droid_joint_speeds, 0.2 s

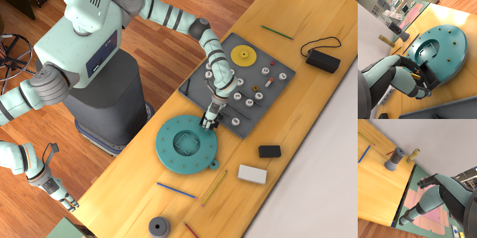R joints 126 141 -95 131 -121 88 -169, 366 -481 260, 0 0 -100, 94 -34 0, 81, tips 13 -10 103, 18 89 104, 3 90 105. L joints 76 39 -49 75 114 -80 -16, 600 56 77, 0 0 -100, -15 99 0, 56, tips 13 -6 105, 20 -74 105, 5 -74 105. Torso joints 157. Base. Camera 735 -412 1198, -20 33 -92, 85 53 1

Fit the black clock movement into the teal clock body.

[0.00, 0.06, 0.05, 0.05, 0.01, 0.04, -0.02, 0.00, 0.000, 0.000, 0.000, 0.000, 0.000, 0.000, 0.000, 0.000, 0.000, -0.02, 0.05, 0.01, 0.11, -0.01, 0.02, 0.05, 0.50, 0.000, 0.000, 0.000, 0.000, 0.000, 0.000, 0.000, 0.000, 0.000, 0.000, 0.185, -0.105, -0.35]
